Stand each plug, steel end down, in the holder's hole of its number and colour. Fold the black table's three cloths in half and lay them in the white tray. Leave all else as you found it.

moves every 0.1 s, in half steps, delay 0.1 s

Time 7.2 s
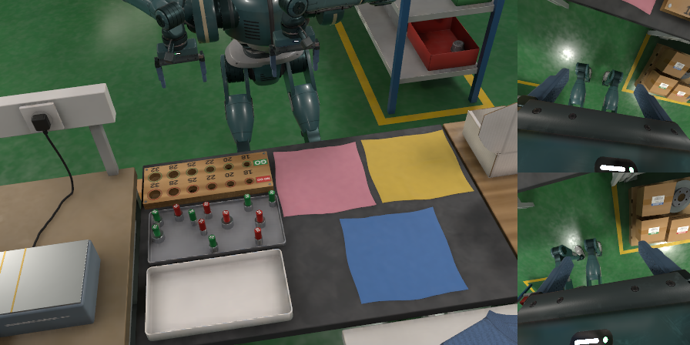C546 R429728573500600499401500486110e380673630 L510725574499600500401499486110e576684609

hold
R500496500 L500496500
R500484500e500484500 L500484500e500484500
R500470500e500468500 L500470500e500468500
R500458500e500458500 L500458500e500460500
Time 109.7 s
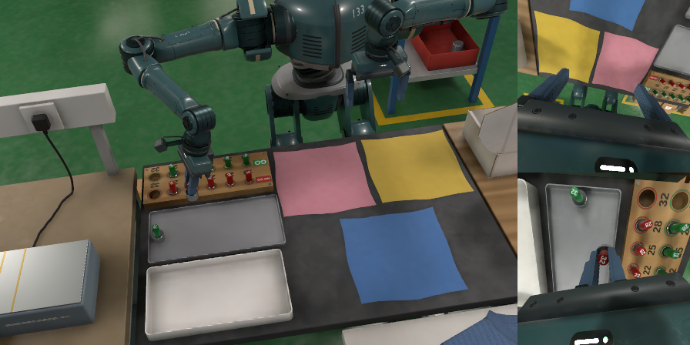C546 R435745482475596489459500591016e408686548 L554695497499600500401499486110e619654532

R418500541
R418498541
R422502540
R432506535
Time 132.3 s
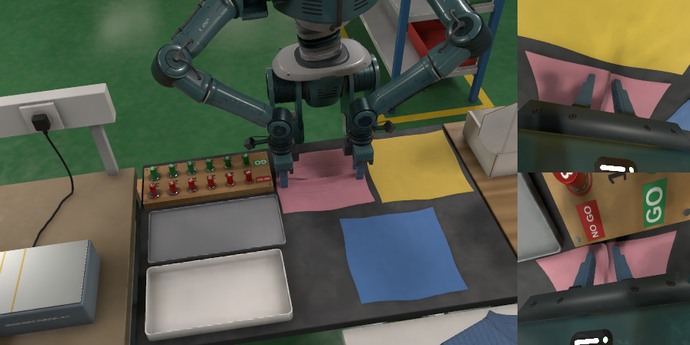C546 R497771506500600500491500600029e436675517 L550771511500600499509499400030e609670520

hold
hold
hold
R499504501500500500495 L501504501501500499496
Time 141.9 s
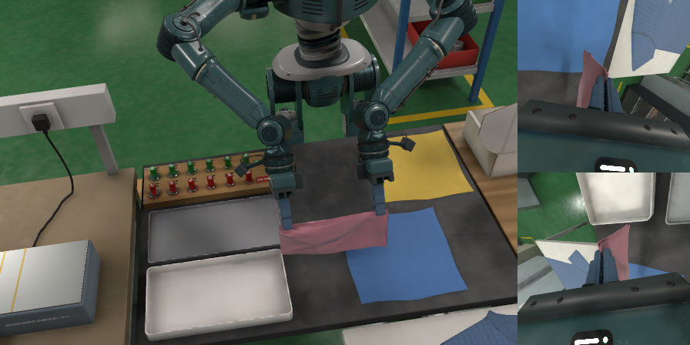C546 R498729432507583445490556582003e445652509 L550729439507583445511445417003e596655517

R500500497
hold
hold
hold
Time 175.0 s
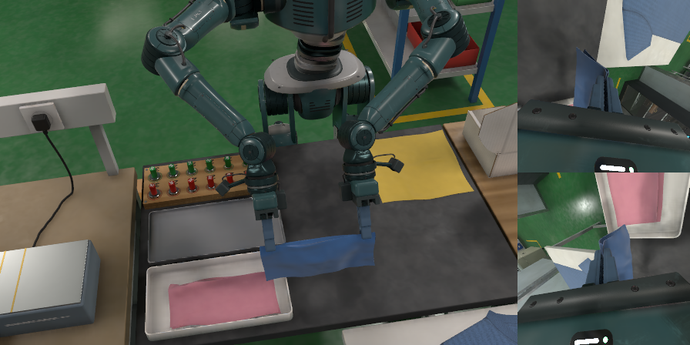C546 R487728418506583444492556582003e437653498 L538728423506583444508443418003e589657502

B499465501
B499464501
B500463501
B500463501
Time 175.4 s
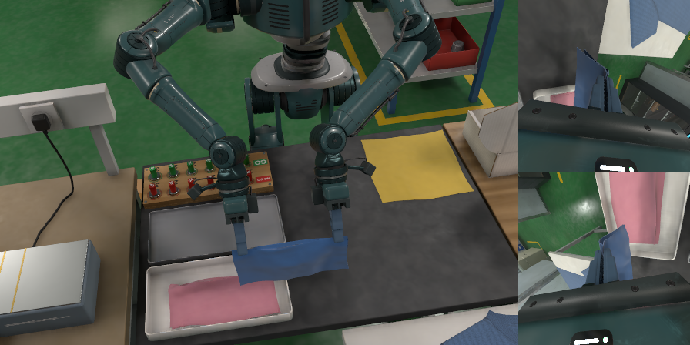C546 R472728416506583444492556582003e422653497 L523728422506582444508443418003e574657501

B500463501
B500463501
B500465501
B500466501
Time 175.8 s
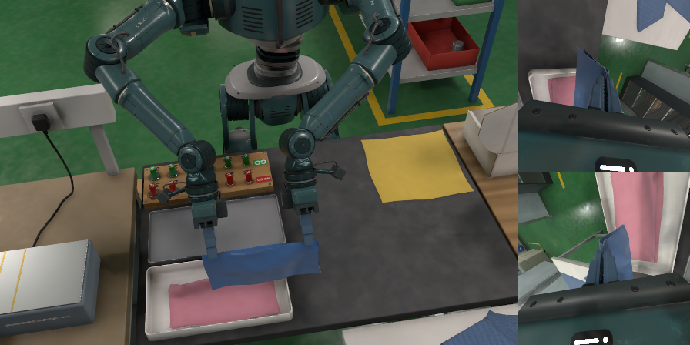C546 R456728414506583444491556582003e406653494 L507728420506582444509443418003e558657499

B500468501
B500471501
R500500500 B500474501
B500477500
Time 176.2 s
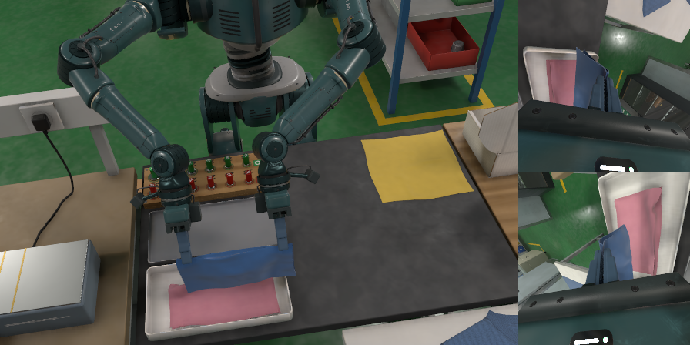C546 R443728412507583444491556582003e392653493 L494728418507583444509443418003e544657498

B499481500
B499484500
B500488501
B501493501
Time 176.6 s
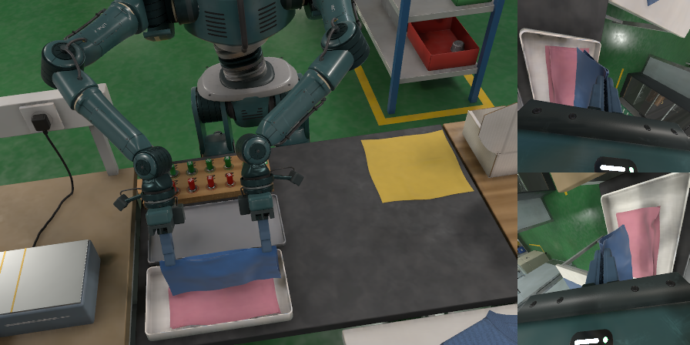C546 R435728412507583444491556582003e384653492 L486728418507582444509443418003e535657497

B500497500
hold
hold
hold
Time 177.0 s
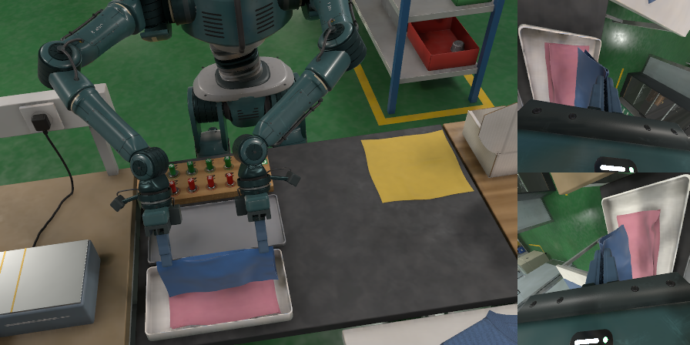C546 R434728412506583444491556582003e382653491 L485728418507582444509443418003e533657497

hold
hold
R501504496497500500500 L500504497497500500500
R501510490494500500500 L501510490494500500500
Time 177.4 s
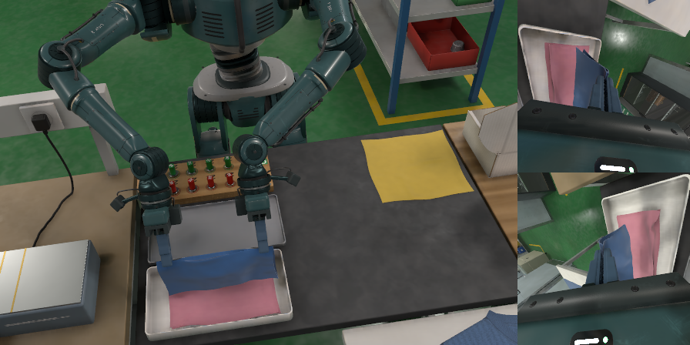C546 R434728411506583444491556582003e382653491 L485728417507582444509443418003e533657497

R501520482490500499500 L501520482490500499500
R499528475486500498500 L499528475486500498500
R499532472484500496500 L499530472483500498500
R500530470483500498500 L500530470483500498500
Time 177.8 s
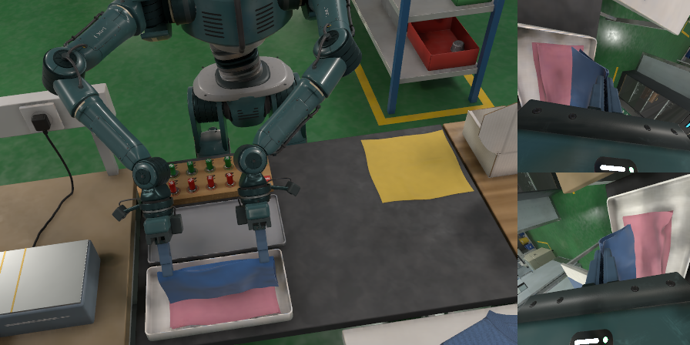C546 R434733407507578438492563577003e383657491 L485733413507577437509437423003e531660496

R503528470483500498500 L502528472483500498500
R503526473484500496500 L503524473484500499500
R503520479486500498500 L502520477486500498500
R504518481487500499500 L502518480489500498500
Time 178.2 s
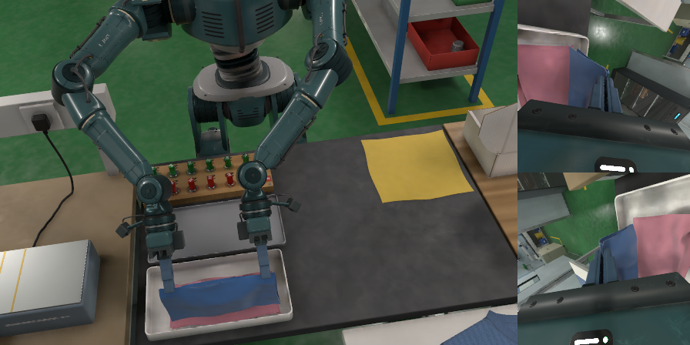C546 R434739401508570429493572569003e386664490 L486738407508569429508428431003e526667497

R501516490490500499500 L501516490492502500500
R500516500 L500516500
R498514511500500500500 L499516513500500500500e506512500
R496514519504500501500 L498514520503498500500e513512501
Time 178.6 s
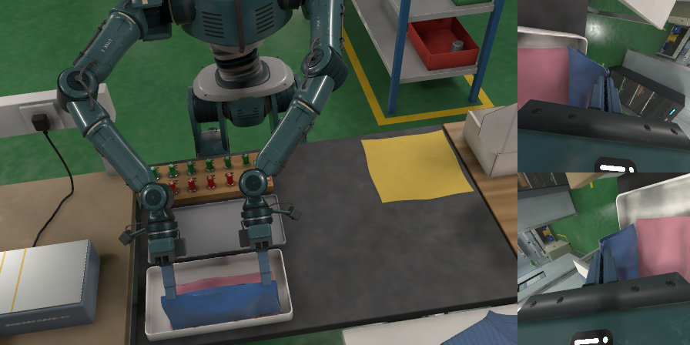C546 R434742399509566425493575566003e387669490 L486742406508566425507425434003e524671498

R495514523507500501500 L498514523506500500500
R497514524507500501500 L497514524506500500500
R495514526507500501500 L497514524507500501500
R497516524507500501500 L497516524507500501500
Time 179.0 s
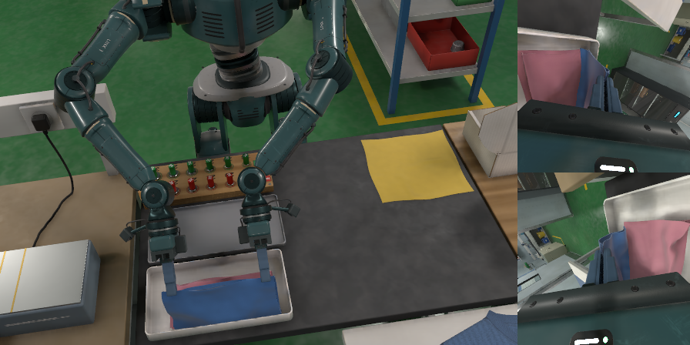C546 R434746404508570429492572569003e385670491 L485746411508569428507427432003e527673498

R495514523507500501500 L497516524507500501500
R497516524507500501500e497494500 L495516523508500500500
R495516523507500501500 L495516523508500500500
R497518521507500501500 L497518521507500501500
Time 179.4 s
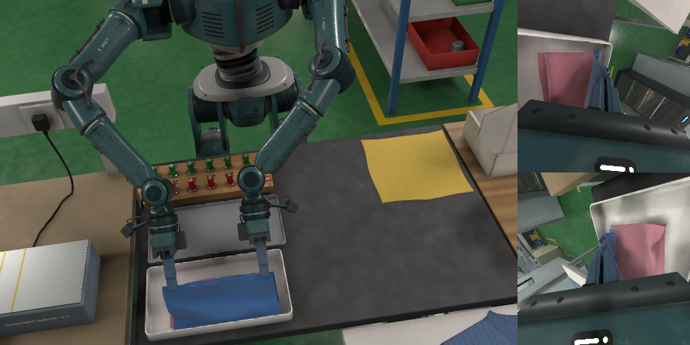C546 R433749410508573432492568573003e383669491 L484749416508573432508432427003e528673498

R497520521507500501500 L498520520507500501500
R498520520507500501500 L498520520507500501500
R498520520507500501500 L498520520507500501500
R497520521506500500500 L498520520507500501500
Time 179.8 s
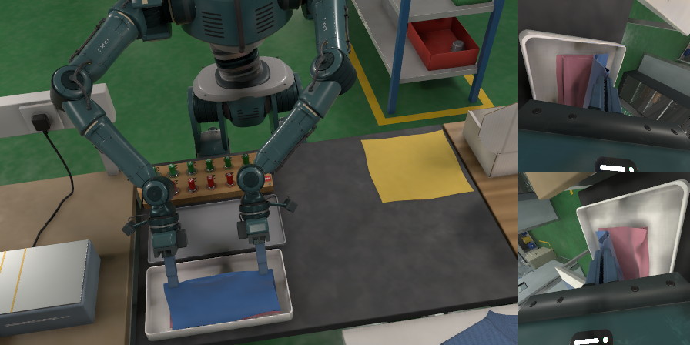C546 R432753414507577437492564577003e383669492 L484753420507577436508436424003e529674498

R496520519506500500500 L496520519506500500500
R496520516506500500500 L498520517506500500500
R498520514506500500500 L498520517504500501500
R499520516506500500500 L498520514504500501500
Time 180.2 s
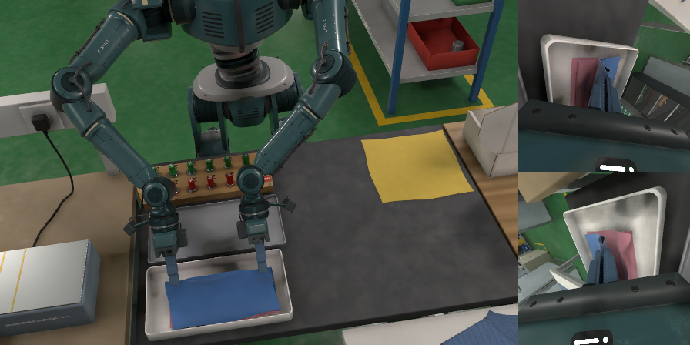C546 R431758418507580440491560579003e382671492 L483758424507580440509439421003e529676498

R498518514504500501500 L499518513504500501500
R499518513504500501500 L499518513504500501500
R499518513 L498520514506500500500
R498516511503500500500 L498518511
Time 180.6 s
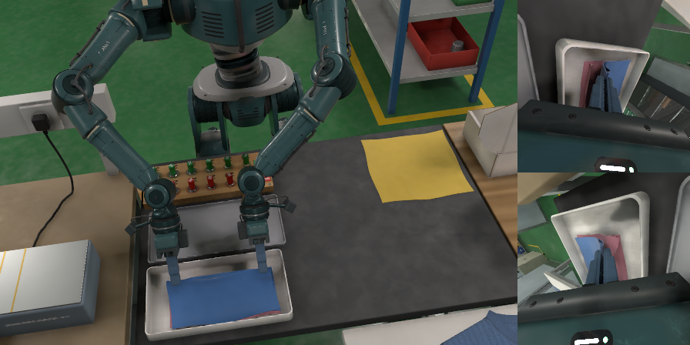C546 R431762421507582443491558581003e382672492 L483762427506582442509442419003e530678499

R497512509503500500500 L497512509
R499508507503500500500 L499508507501500501500
hold
R500502500
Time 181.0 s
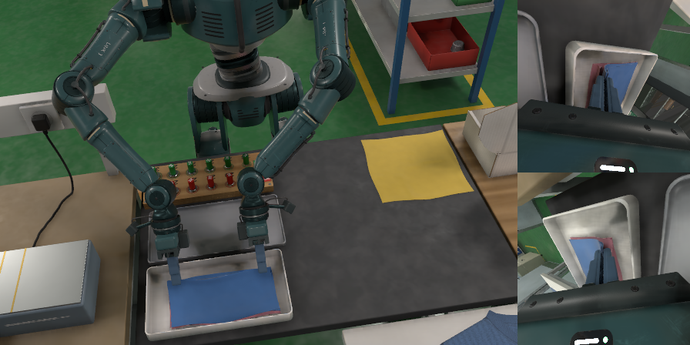C546 R431764423507583444491556582003e382673493 L482764429506582444509443418003e529679499

hold
hold
hold
R500498500500500500515 L500500500500500500515
hold
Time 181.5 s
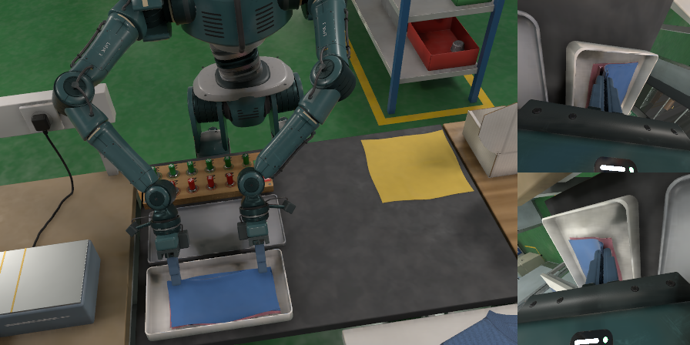C546 R431765423507583444491556582003e382674493 L482764429506582444509443418003e529679499

R500500500
hold
R500500500 L500498500
R500496503 L500496503
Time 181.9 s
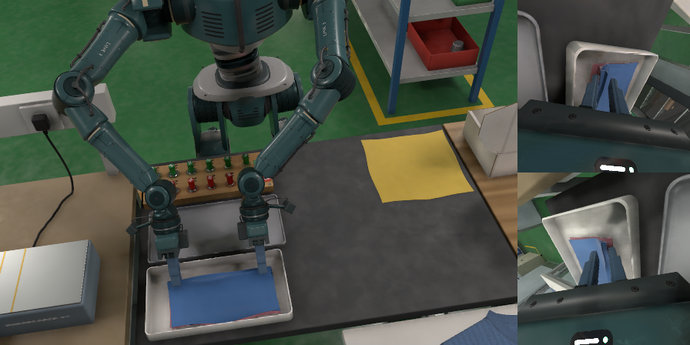C546 R431764423507583444491556582018e382674493 L482764429506582444509443418018e529679499

R500492506 L499492504
R499486507 L499488507
R498484511 L499484510
R498484511 L498482511
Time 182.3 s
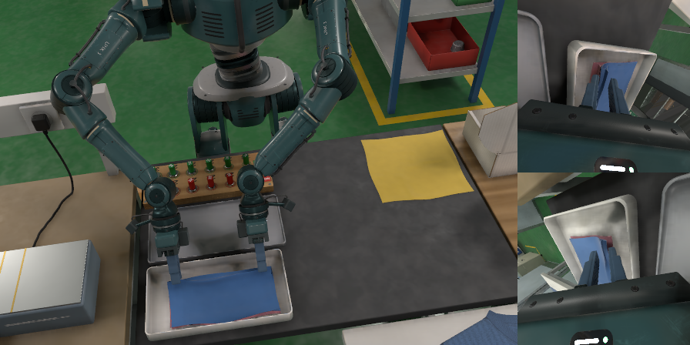C546 R431763424507583444491556582018e381672493 L482763430506583444509444418018e530678499

R498482511e490482502 L498482511
R498480511 L499482510
R499478510503500500500 L499476510503500500500
R499472507507500501500 L499470507508500500500
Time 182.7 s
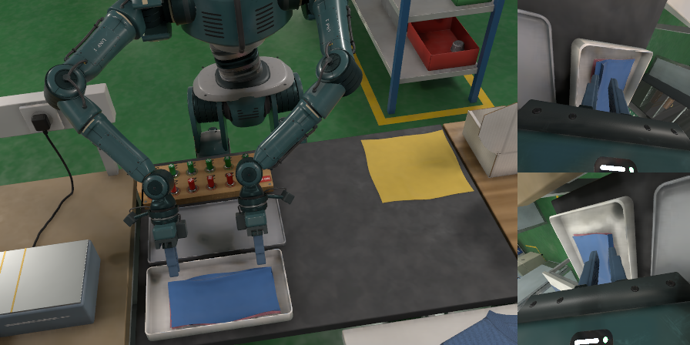C546 R430759427507583444491556582018e378669494 L482759433506582444509443418018e533675498

R502464507511500502540 L502464507511500500540
R506462511514500502540 L507464510513500501540
R516466521514500502539 L518468519514500502540
R531476534514500502500 L530478536514500502500
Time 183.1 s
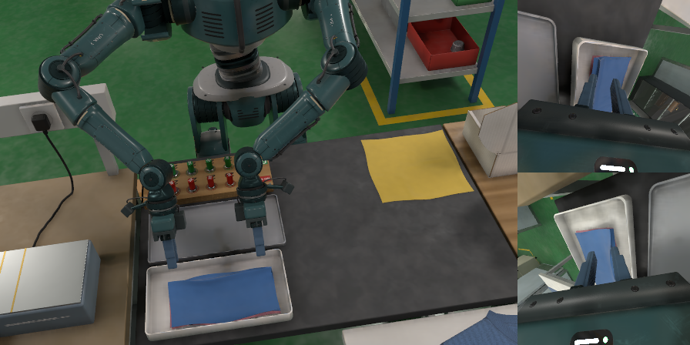C546 R431751429506587451491550586030e377663494 L482751435506586450509450414029e536669497

R541486547514500502500 L543486548513500501500
R547492555513500501500 L550492555513500501500
R550494560513500501500e524488486 L553494558514500502500
R552494562511500502500 L553496560514500502500
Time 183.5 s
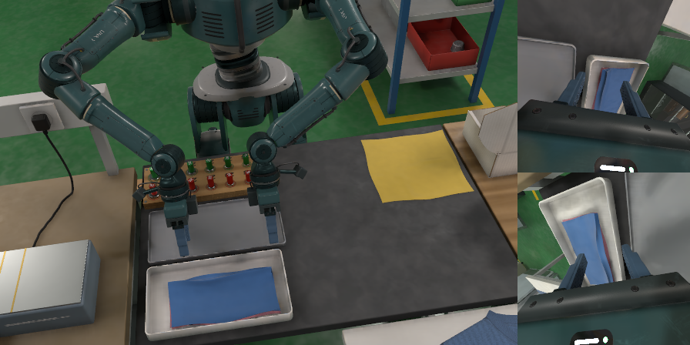C546 R439748438505591460490541591060e380660492 L491748444505591459509458410060e548664499

R553494560511502502500 L553496560513500501500e559478519
R552494559513502501500 L553496560514500499500e553476519
R550496560514500502500 L552494559514500499500
R550494560514500502500 L552494559513500501500
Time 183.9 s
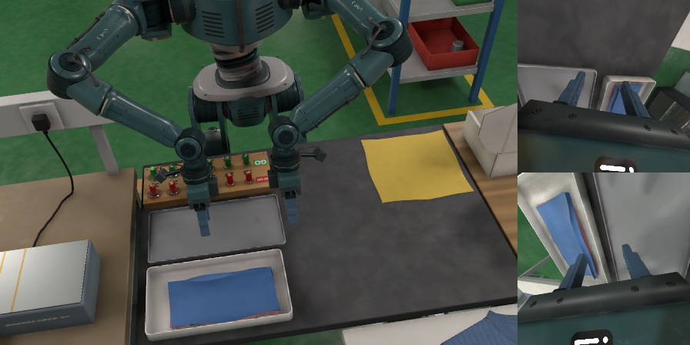C546 R451746451504595468491532594060e386658489 L503746457503595468510468406060e561659503

R553492560513500501500 L553494560513500501500
R552494562513500501500 L553496560514500502500
R550494560513500501500 L552494559514500502500
R552494559513500501500 L552494559513500501500
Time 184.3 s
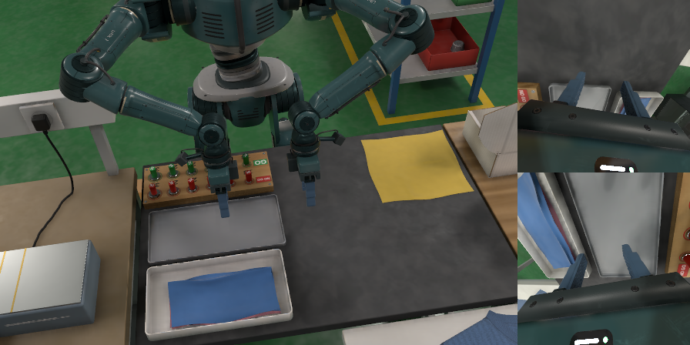C546 R462745465502597478490522597060e394659486 L514745470502597477510477403060e574656510

R552494559513500501500 L552494559514500499500
R550494560513502501500 L552494559513500501500
R550494560513502501500e551500493 L552494559513500501500e544488547
R552494559513500501500 L552494559514500502500e541486549
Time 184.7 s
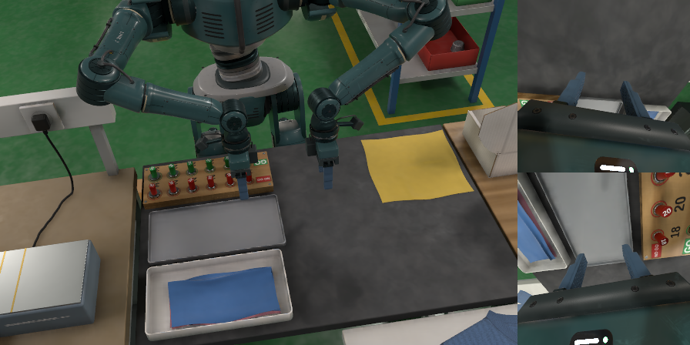C546 R474744478502599487491513599060e404660484 L526744483501599486510486401060e585655519

R550492558513500501500 L550494558514500502500e543492554
R547492555511500502500 L549494556513500501500e543508559
R541494547510500501500 L541494549511500500500e536518555
R528498534507500501500 L528498534508500500500
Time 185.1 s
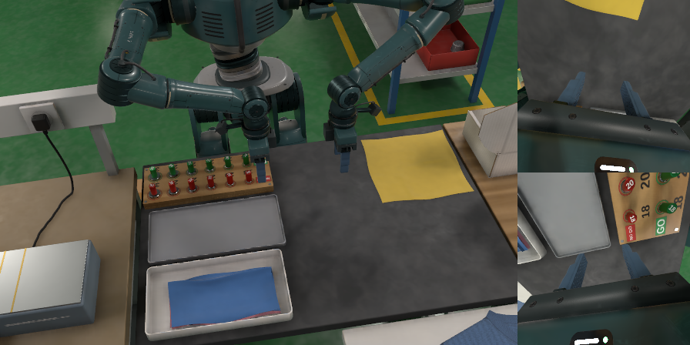C546 R485742491500600496491504600060e416660483 L537742496500600496510496401060e595653532

R516498521506500500500 L516498518
L507498507
R501500501
hold
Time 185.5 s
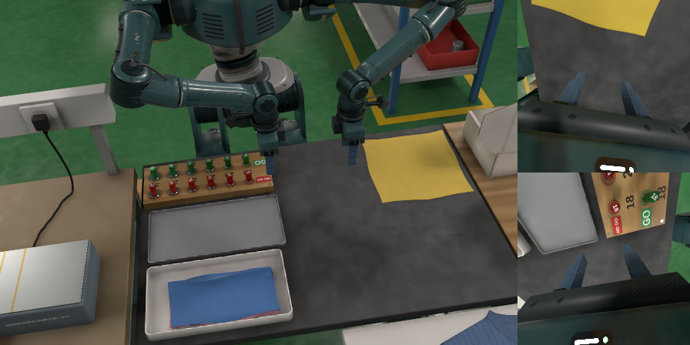C546 R489742496500600501491499600060e420662483 L541742501500600499510499400060e599655538

hold
B500501500
B499504500
B499508500
B498513500
B497517500
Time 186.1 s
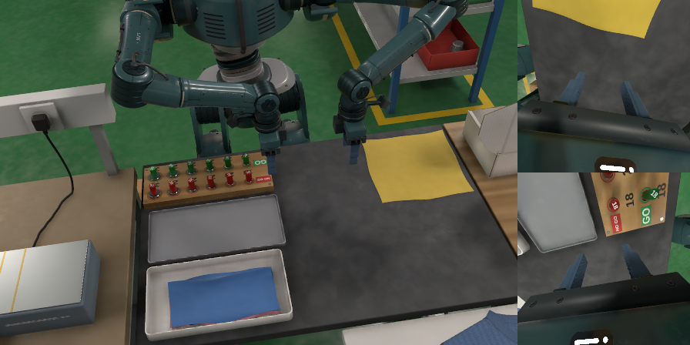C546 R491742496500600501491499600060e421662483 L543741502500600500510500400060e601655538

B496521500
B496525500
B496528500
B495531500
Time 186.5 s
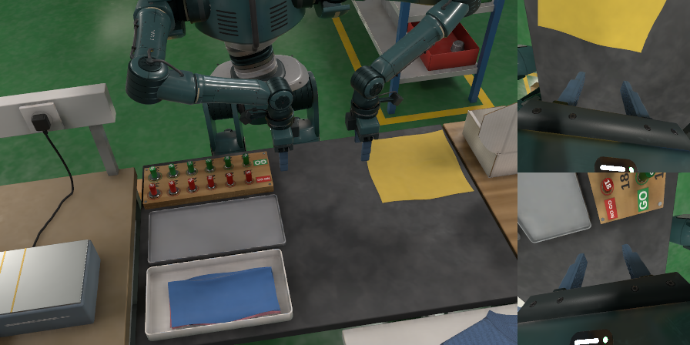C546 R499742499500600501491499600060e430662486 L552741504500600500510500400060e609655541

B495533500
B494535500
B494536500
B494537500
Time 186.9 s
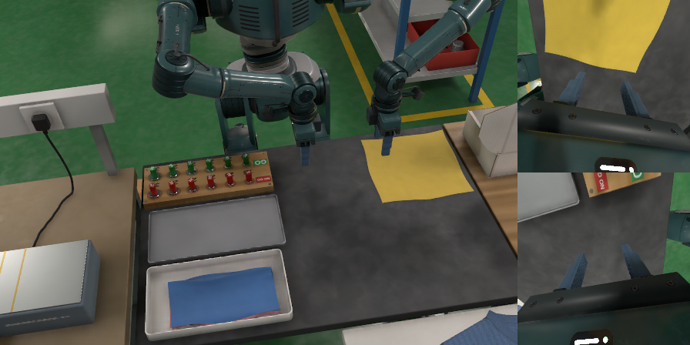C546 R514742503500600501491499600060e444662490 L566742508500600500510500400060e624655545

B494537500
B494536500
B494536500
B495534500
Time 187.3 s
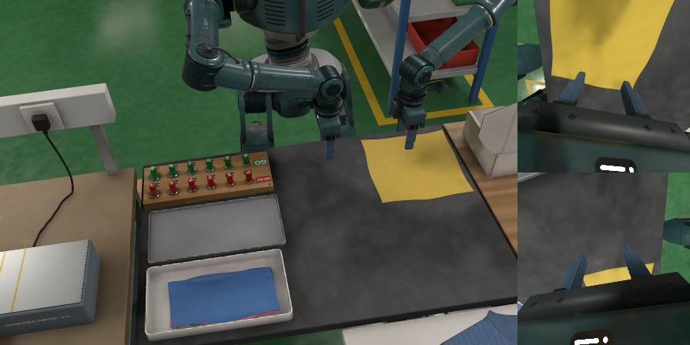C546 R530742508500600501491499600060e460662495 L582742513500600500510500400060e639655549

B495532500
B495529500
B495526500
B496523500
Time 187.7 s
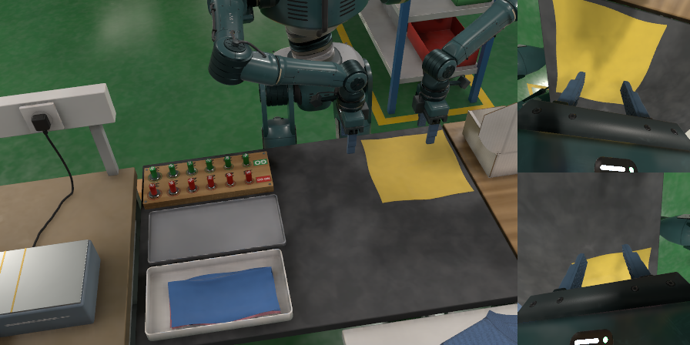C546 R544742512500600501491499600060e474662499 L596742517500600500510500400060e653655553

B497519500
B498515500
B499511500
B499507500
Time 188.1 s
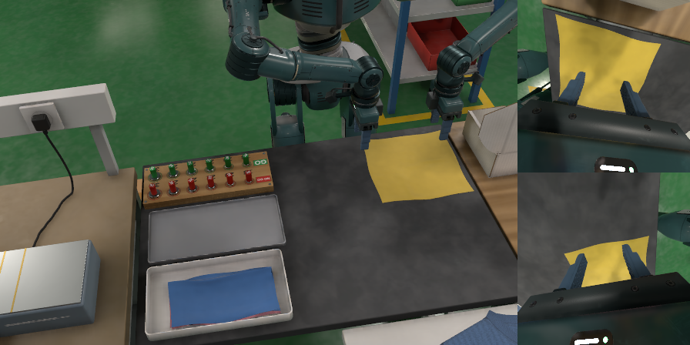C546 R552742514500600501491499600060e482662501 L604742519500600500510500400060e662655556

hold
hold
hold
hold
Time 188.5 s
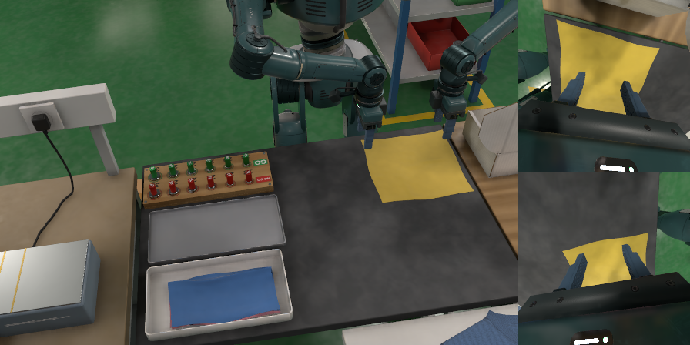C546 R554742515500600501491499600060e484662502 L606742520500600500510500400060e664655556

hold
R503506500 L503506500
R506514500 L506514500
R508524500 L508524500
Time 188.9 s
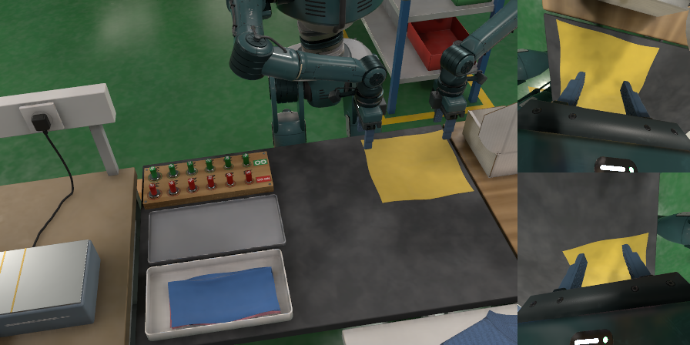C546 R554742514500600501491499600060e484662502 L606742520500600500510500400060e664655556

R513532501 L513532498e504520504
R516538501e513512501 L514538499e504530507
R516540501e516526504 L516540501
R514540499e517530505 L514540499
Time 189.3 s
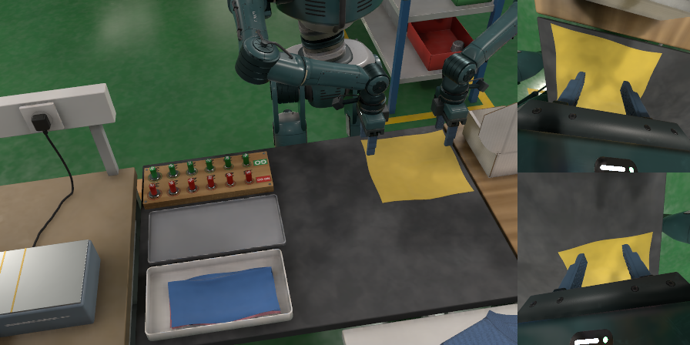C546 R556749514500600501491499600060e488666502 L609749519500600500510500400060e664660557

R514538499 L515538498
R516540501 L514540499
R516540501 L516540501
R514538499 L516538501
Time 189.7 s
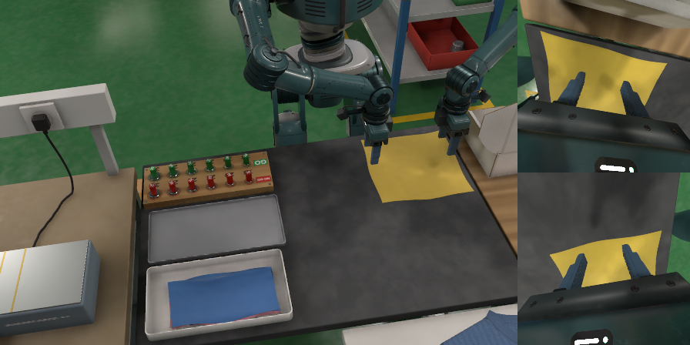C546 R560758514500600501491499600060e492672503 L612758519500600500510500400060e664663557

R514534499 L513534498
R511526500 L510526498
R507518501 L507516498e500512503
L503508500e503512508
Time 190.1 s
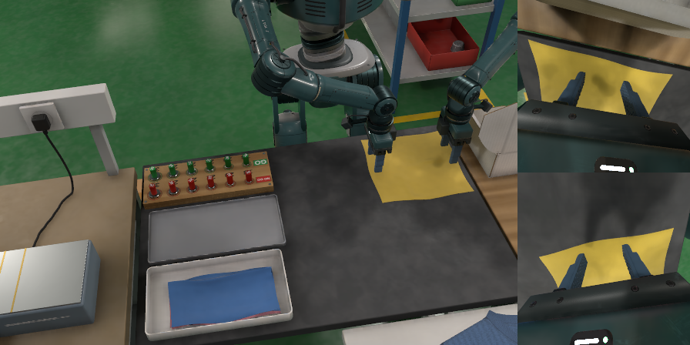C546 R563765514500600501491499600060e496677505 L615765519500600500510500400060e663666556

Le502506504
hold
L500500500
R500500500
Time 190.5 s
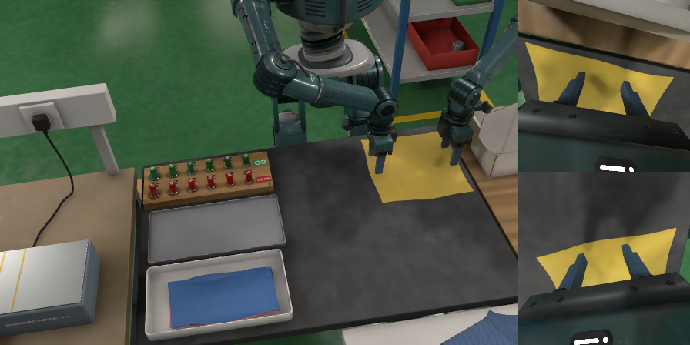C546 R563766514500600501491499600060e496678505 L615766519500600500510500400060e664668557

R500502500 L503502500
R501506499 L503506500
R503512500 L504510498
R504514501 L506514497
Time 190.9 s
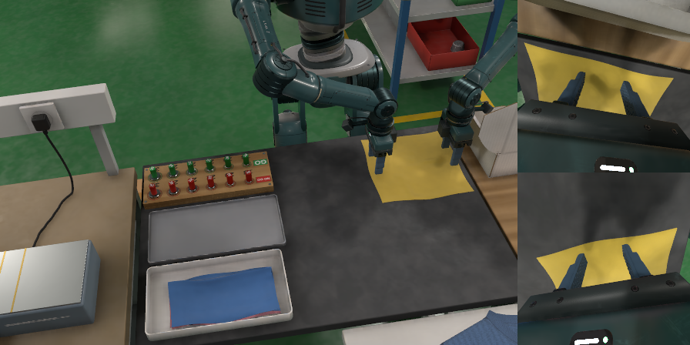C546 R563767514500600501491499600060e497678505 L616767519500600500510500400060e664668557

R506514500 L506514500
R506514500 L503514500
R501510501 L501510499
R500508500 L501508499
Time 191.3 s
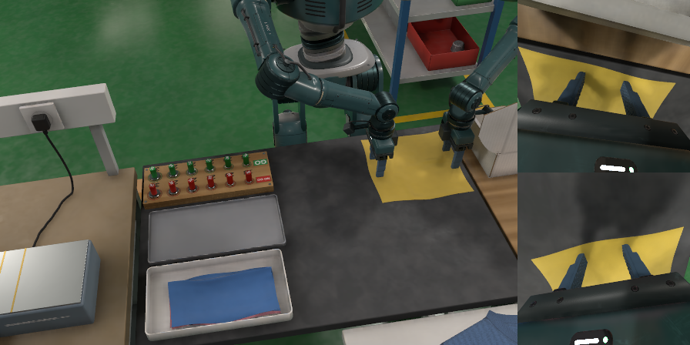C546 R564770514500600501491499600060e498680506 L617770519500600500510500400060e663669557

R499506499 L500506500
R500506500 L500504500
L500504500
hold
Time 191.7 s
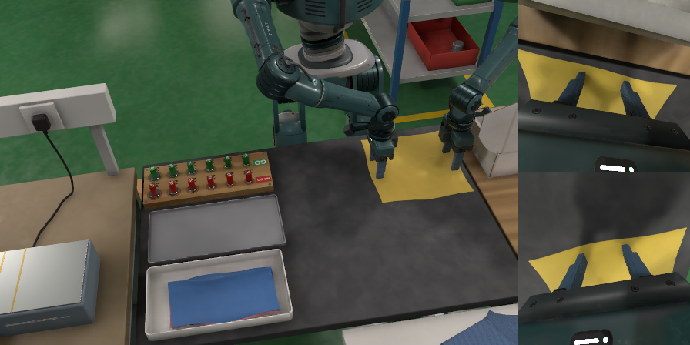C546 R564771514500600500491500600060e498681507 L617771519500600499510499400060e663670556

R500506500
hold
hold
R500504500503500500492 L500504500500500500492
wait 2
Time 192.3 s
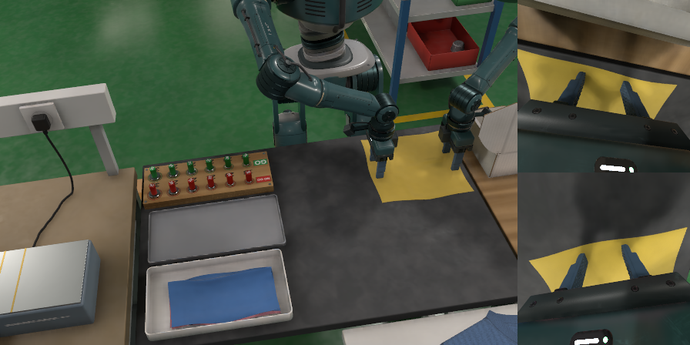C546 R564771514500600500491500600054e498681507 L617771518501600499510499400056e663670556

L501504501
R499506504500500500496 L501504501501500501496
hold
L501504501500500500500
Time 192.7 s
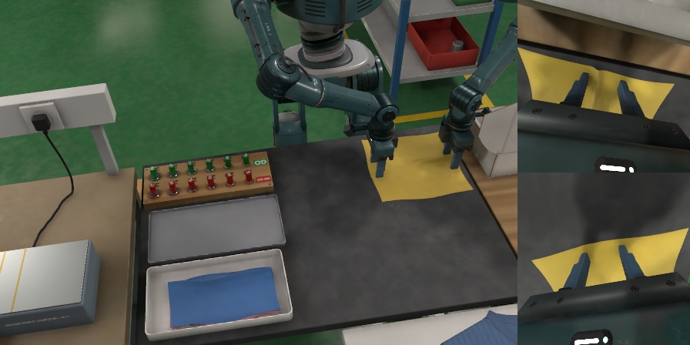C546 R564771514500600499491501600049e498681507 L617771518500600500510500400049e663670556

hold
hold
R499504501503500500494 L501504501500500500494
hold
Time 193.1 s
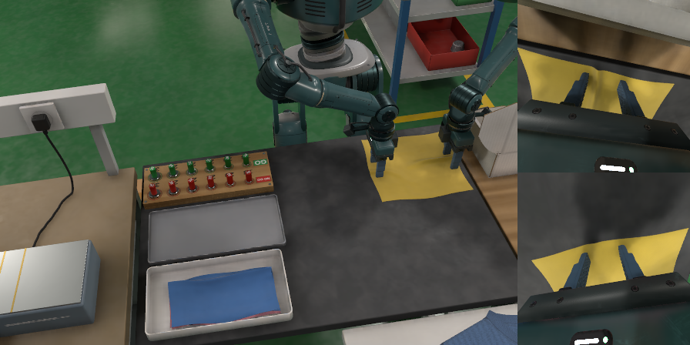C546 R564771514500600500491500600045e498681507 L617771518500600499510499400045e663670556

hold
hold
R499506501501500501496 L501504501500500500495
hold
R499504504
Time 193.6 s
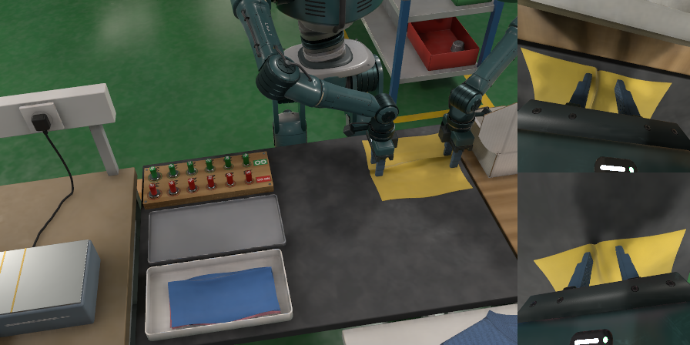C546 R564771514500600500491500600039e498681507 L617771519500600499510499400039e663670557

R499504504501500499493 L500504500500500500494
hold
R499504501501500501500
hold
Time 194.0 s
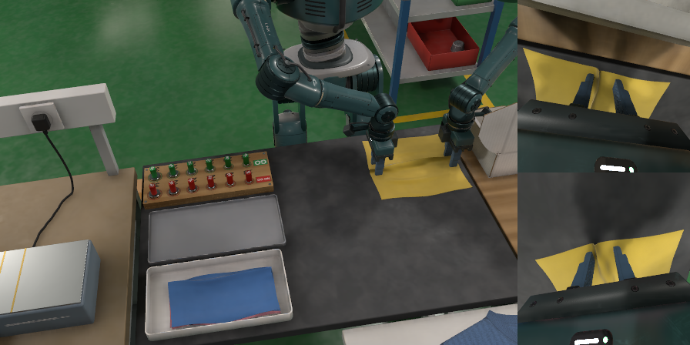C546 R564771514501600500491500600033e498681506 L617771519500600499510499400034e663670557

hold
R499504501500500500496 L500504500501500501495
hold
L501504501500500500500
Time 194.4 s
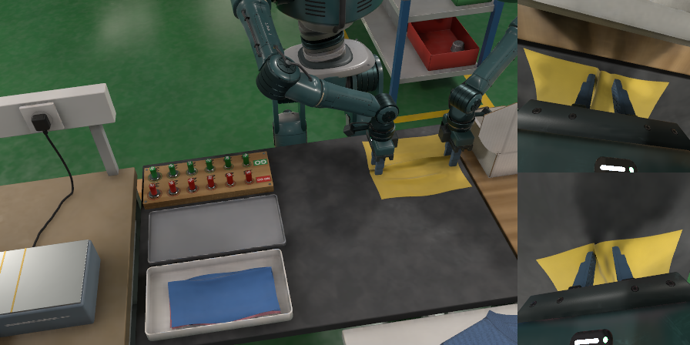C546 R564771514500600500491500600029e498681507 L617771519500600499510499400029e663670557

R499504501503500500494 L501504501500500500494
hold
hold
hold
